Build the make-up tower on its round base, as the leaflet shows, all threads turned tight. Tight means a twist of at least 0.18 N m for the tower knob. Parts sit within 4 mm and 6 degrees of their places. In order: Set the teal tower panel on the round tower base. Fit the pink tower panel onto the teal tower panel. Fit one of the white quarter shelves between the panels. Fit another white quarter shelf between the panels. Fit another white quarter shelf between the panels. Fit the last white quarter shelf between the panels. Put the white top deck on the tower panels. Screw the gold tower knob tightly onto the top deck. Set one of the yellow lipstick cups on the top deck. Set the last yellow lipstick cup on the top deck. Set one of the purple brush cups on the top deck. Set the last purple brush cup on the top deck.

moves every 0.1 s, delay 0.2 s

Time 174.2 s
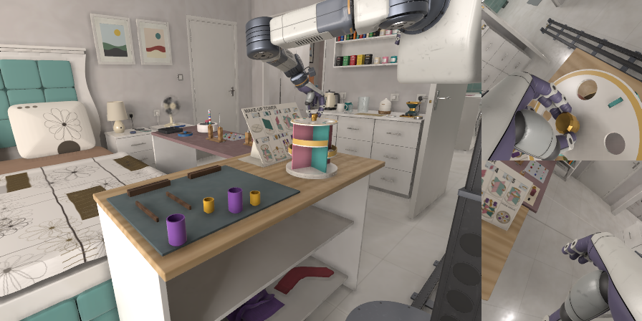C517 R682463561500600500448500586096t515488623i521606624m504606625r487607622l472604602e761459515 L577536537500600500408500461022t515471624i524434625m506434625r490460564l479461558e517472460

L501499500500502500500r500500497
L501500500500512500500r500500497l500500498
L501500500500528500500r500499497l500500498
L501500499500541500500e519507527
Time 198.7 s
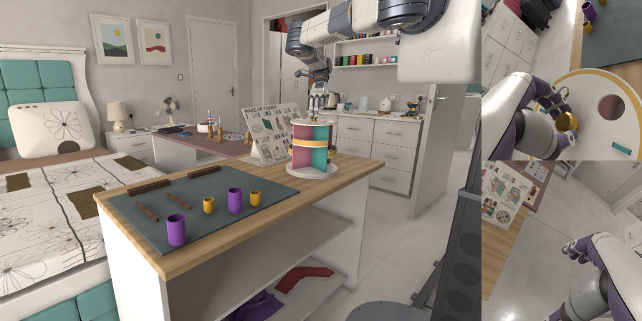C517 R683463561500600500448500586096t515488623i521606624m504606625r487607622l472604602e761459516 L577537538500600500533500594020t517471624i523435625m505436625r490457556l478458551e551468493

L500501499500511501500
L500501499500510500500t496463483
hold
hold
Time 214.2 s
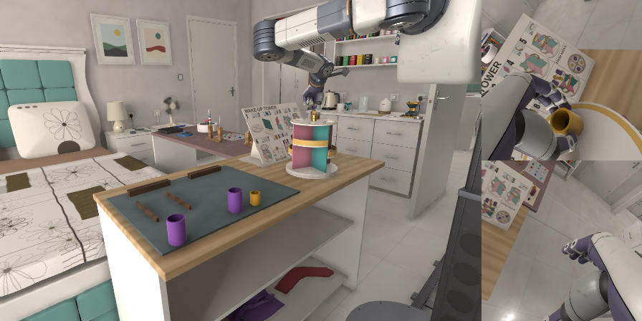C517 R682463561500600500448500586096t515488623i521606624m504606625r487607622l472604602e761459515 L582537551503600503502503400028t515475624i524432625m506433625r490457556l478458551e522472468

Li500494500r500500504l501502505
Lr500501503l500501503
Lr500502506l501501505
L500494500r500502505l501501504
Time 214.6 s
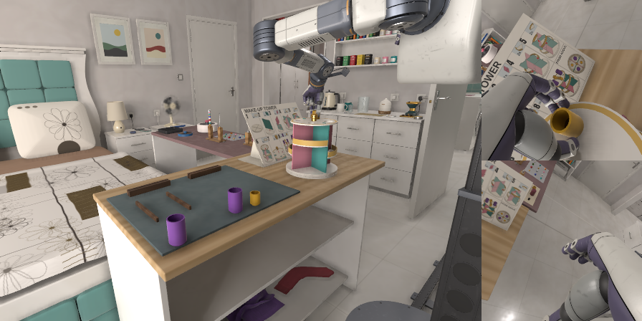C517 R682463561500600500448500586096t515488623i521606624m504606625r487607622l472604602e761459515 L583537551503600503502503400041t515481624i524424625m506425625r490458558l478459553e522472468

L500485500r500501505
L496477494t500502500i500498500m500498500r500500502l500500502
L489473484500501501500r500500502l500500501e486480484
L478479471500503501500m500498500r500500501e478483469
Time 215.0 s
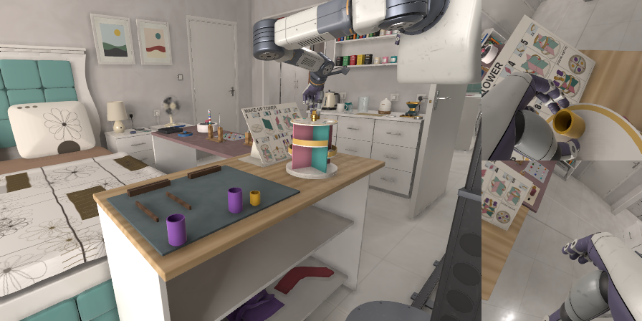C517 R682463561500600500448500586096t515488623i521606624m504606625r487607622l472604602e761459516 L583534551503600503502503400043t515482624i524424625m506424625r490460564l479461558e522471468

L468491457500504500500t500501500e473488454
L462504448499505500500
L461509446499505500500
L462512447499505500500
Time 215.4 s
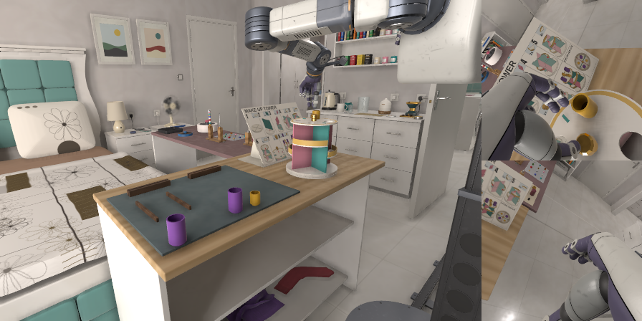C517 R683463561500600500448500586096t515488623i521606624m504606625r487607622l472604602e761459515 L575526541502600503499503400047t515484624i524422625m506422625r490460566l479461559e514465457

L463514447499504500500e485499431
L463514447499504500500e491495431
L463515447499505500500e497495431
L462516448499505501500e502496431
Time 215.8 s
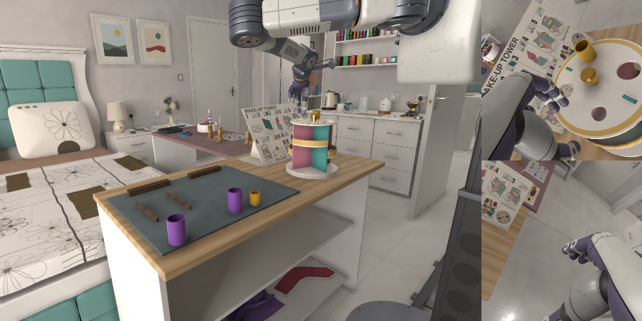C517 R682463561500600500448500586096t515488623i521606624m504606625r487607622l472604602e761459516 L559531519502600502492502400047t515484624i524422625m506422625r490460566l479461559e505465430

L462517448500505501500e508496433
L463518449500505500500
L463520449499505500500
L463522449499504501500
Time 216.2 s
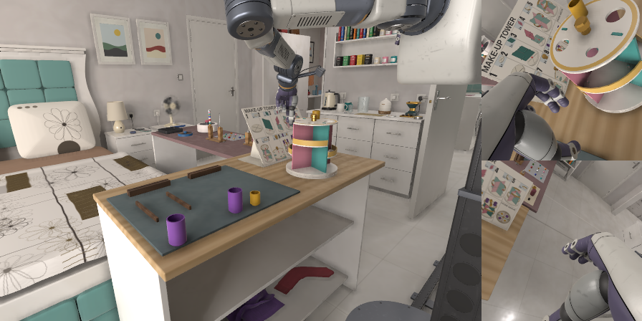C517 R682463561500600500448500586096t515488623i521606624m504606625r487607622l472604602e761459516 L544537498501600502485502401047t515484624i524422625m506422625r490460566l479461559e506463402

L464523450499505501500
L465525451499505501500
L465529452499505501500
L466534453500505501500
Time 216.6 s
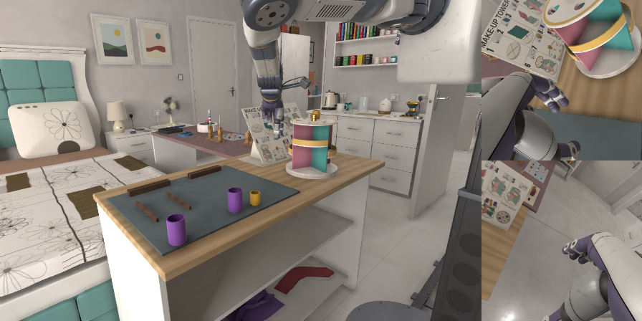C517 R682463561500600500448500586096t515488623i521606624m504606625r487607622l472604602e761459515 L529545477501600501479501402047t515484624i524422625m506422625r490460566l479461559e513462380

L469538457500505500500
L474540464499505500500
L480540474499505501500
L487537484
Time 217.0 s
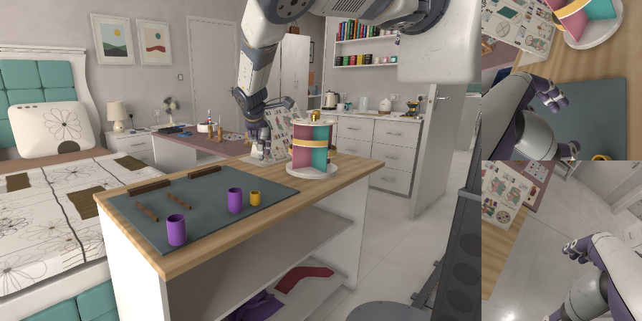C517 R683463561500600500448500586096t515488623i521606624m504606625r487607622l472604602e761459516 L516559458501600501473501404048t515484624i524422625m506422625r490460566l479461559e518462372

L493531491500503501500
L498521496
L500510499
hold
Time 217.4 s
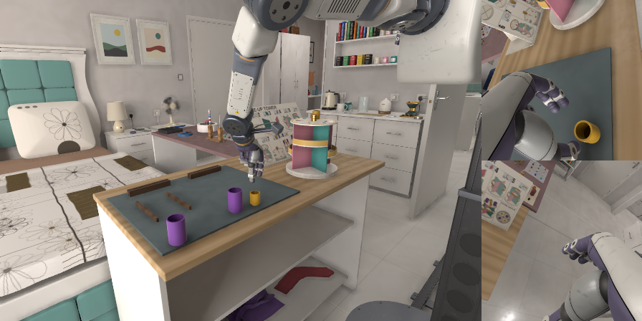C517 R682463561500600500448500586096t515488623i521606624m504606625r487607622l472604602e761459516 L510573451500600500469500405048t515484624i524422625m506422625r490460566l479461559e514464378

hold
hold
hold
hold
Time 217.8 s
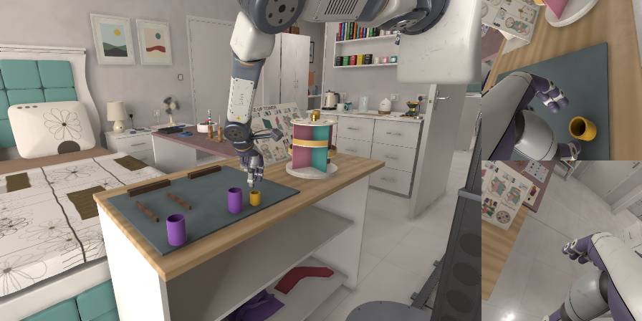C517 R682463561500600500448500586096t515488623i521606624m504606625r487607622l472604602e761459516 L510576450500600500468500405048t515484624i524422625m506422625r490460566l479461559e513464379

L500507500
L500514500
Re500499500 L500522500e496513512
L500525501e497516511
L500523500e498515509
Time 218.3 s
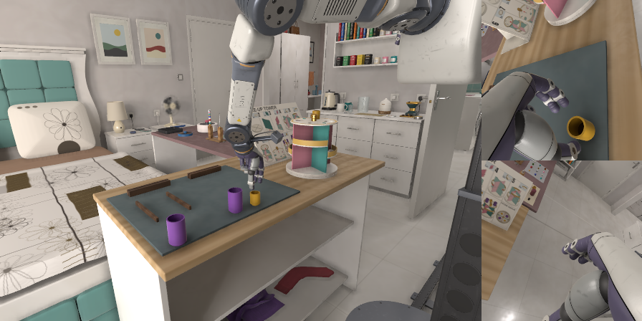C517 R683463561500600500448500586096t515488623i521606624m504606625r487607622l472604602e761459516 L510578450500600500468500405048t515484624i524422625m506422625r490460566l479461559e513465381

Re499502501 L500516500e500512506
L500510500
L500506500
hold
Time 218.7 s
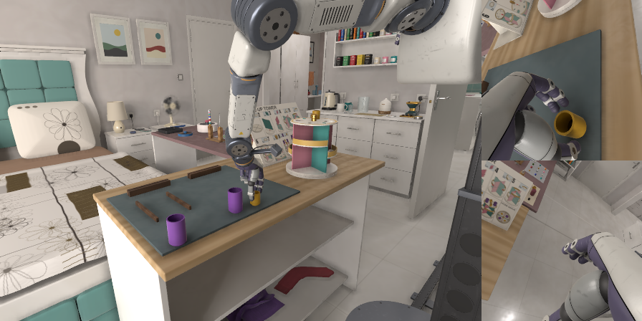C517 R682463561500600500448500586096t515488623i521606624m504606625r487607622l472604602e761458515 L510587451500600500468500405048t515484624i524422625m506422625r490460566l479461559e512471385

L500501500
hold
Lt500488500i500512500m500511500
hold
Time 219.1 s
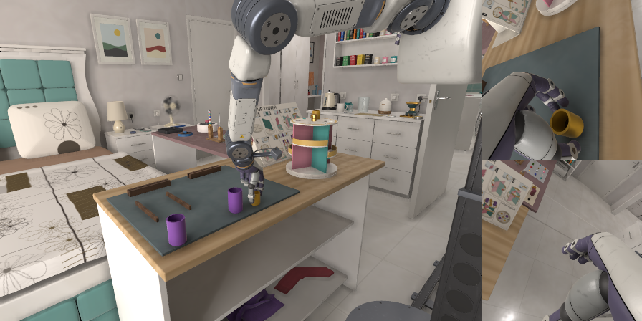C517 R682463561500600500448500586096t515488623i521606624m504606625r487607622l472604602e761459516 L510589450500600500468500405048t515484624i524422625m506422625r490460566l479461559e512473386

Lt500488500i500513500m500512500
Lt500491500i500506500m500505500
Lt500497499i499502499m500500499
Lt501490497i499504498m500503498r500500498l500500499
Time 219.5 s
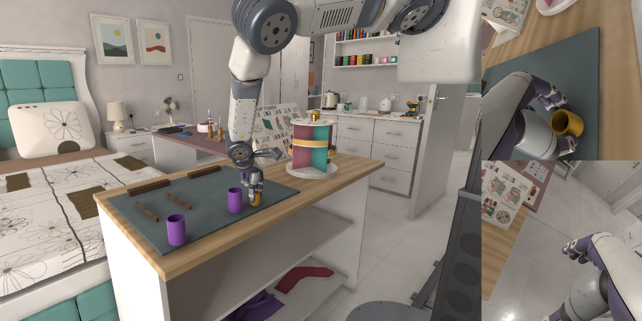C517 R682463561500600500448500586096t515488623i521606624m504606625r487607622l472604602e761459516 L510589450500600500468500405027t515475625i524433626m506433626r490460566l479461559e512473386

Lt502484495i498508497m500506497r500500497l500500497
Lt502483495m500507498r500500497l501500497
L500499500i498510497m500509497r500500497
L501497500r500500497l501499498
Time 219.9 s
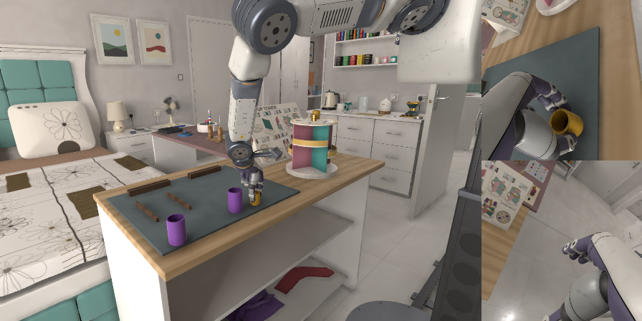C517 R682463561500600500448500586096t515488623i521606624m504606625r487607622l472604602e761459516 L510589450500600500468500405026t515473624i524433625m506432625r490460564l478461557e512473386

L500495500r500500497l500500498
L500493500i499510498m500508498r500500497l500500498
L500491500t501483495r500499497l500500498
L500489500
